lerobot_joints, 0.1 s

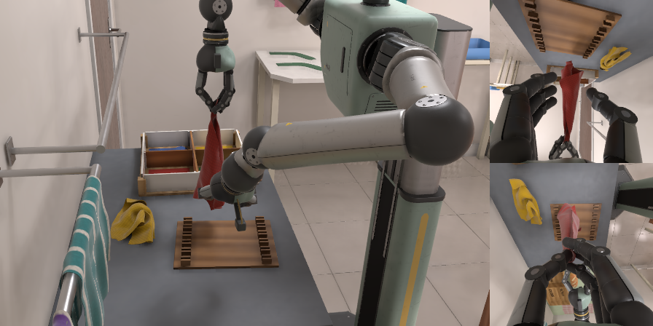R joints 125 16 -101 111 -70 30 10, 432 14 366, 1 9 -100, -100 1 0, 0, tips 0 -7 145, 23 -4 145, 0 10 149, -23 -4 144. L joints 104 78 -123 120 -36 29 -40, 427 201 221, 4 -77 -64, 100 5 0, 47, tips 0 33 145, 23 -31 147, 0 -31 147, -23 -31 147. Torso joints 800. Base. Camera 550 1211 800, -14 -89 -44, -99 15 3
{"right_j1.pos": 124.9, "right_j2.pos": 15.6, "right_j3.pos": -101.1, "right_j4.pos": 111.0, "right_j5.pos": -70.2, "right_j6.pos": 29.7, "right_j7.pos": 9.7, "right_grip.pos": 0, "right_thumb_x.pos": 0.0, "right_thumb_y.pos": -7.2, "right_thumb_z.pos": 145.5, "right_index_x.pos": 23.0, "right_index_y.pos": -4.3, "right_index_z.pos": 144.9, "right_middle_x.pos": 0.0, "right_middle_y.pos": 10.5, "right_middle_z.pos": 148.8, "right_ring_x.pos": -23.0, "right_ring_y.pos": -4.4, "right_ring_z.pos": 144.4, "left_j1.pos": 104.2, "left_j2.pos": 78.3, "left_j3.pos": -122.6, "left_j4.pos": 120.5, "left_j5.pos": -35.8, "left_j6.pos": 28.6, "left_j7.pos": -39.5, "left_grip.pos": 37, "left_thumb_x.pos": 0.0, "left_thumb_y.pos": 33.3, "left_thumb_z.pos": 145.0, "left_index_x.pos": 23.0, "left_index_y.pos": -30.7, "left_index_z.pos": 146.7, "left_middle_x.pos": 0.0, "left_middle_y.pos": -31.0, "left_middle_z.pos": 146.8, "left_ring_x.pos": -23.0, "left_ring_y.pos": -30.8, "left_ring_z.pos": 146.8, "t1.pos": 800.2, "forward.pos": 0.0, "left.pos": 0.0, "turn_left.pos": 0.0}

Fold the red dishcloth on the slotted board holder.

{"right_j1.pos": 124.7, "right_j2.pos": 15.4, "right_j3.pos": -100.8, "right_j4.pos": 110.9, "right_j5.pos": -70.5, "right_j6.pos": 29.4, "right_j7.pos": 12.0, "right_grip.pos": 0, "right_thumb_x.pos": 0.0, "right_thumb_y.pos": 3.3, "right_thumb_z.pos": 140.5, "right_index_x.pos": 23.0, "right_index_y.pos": -4.1, "right_index_z.pos": 145.0, "right_middle_x.pos": 0.0, "right_middle_y.pos": -1.3, "right_middle_z.pos": 144.4, "right_ring_x.pos": -23.0, "right_ring_y.pos": -4.0, "right_ring_z.pos": 144.9, "left_j1.pos": 103.7, "left_j2.pos": 78.6, "left_j3.pos": -122.4, "left_j4.pos": 121.2, "left_j5.pos": -34.8, "left_j6.pos": 27.6, "left_j7.pos": -38.6, "left_grip.pos": 34, "left_thumb_x.pos": 0.0, "left_thumb_y.pos": 29.9, "left_thumb_z.pos": 144.5, "left_index_x.pos": 23.0, "left_index_y.pos": -29.5, "left_index_z.pos": 146.7, "left_middle_x.pos": 0.0, "left_middle_y.pos": -29.8, "left_middle_z.pos": 146.8, "left_ring_x.pos": -23.0, "left_ring_y.pos": -29.5, "left_ring_z.pos": 146.8, "t1.pos": 800.2, "forward.pos": 0.0, "left.pos": 0.1, "turn_left.pos": 0.0}
